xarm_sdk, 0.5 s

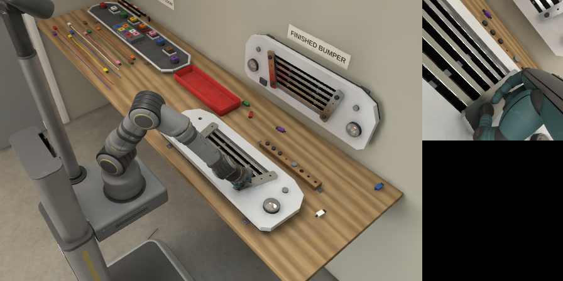R 408 -238 64, 0 0 -100, 100 1 0, 11, tips 15 22 90, 15 54 91, 6 38 54. Base. Camera -223 -861 1162, 44 56 -70, 79 -62 0
arm.set_servo_cartesian([407.8, -238.4, 64.5, 179.9, -0.1, 90.4])
arm.set_gripper_position(120)
arm.move_thumb(15.0, 22.2, 89.9)
arm.move_index(15.0, 54.2, 90.6)
arm.move_middle(5.6, 38.1, 53.5)
base.move(0.0, 0.0, 0.0)

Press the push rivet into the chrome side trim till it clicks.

arm.set_servo_cartesian([424.7, -234.8, 70.5, 179.9, -0.1, 90.3])
arm.set_gripper_position(129)
arm.move_thumb(14.1, 21.5, 89.9)
arm.move_index(14.8, 56.6, 91.7)
arm.move_middle(5.6, 36.2, 61.2)
base.move(0.2, 0.1, 0.0)
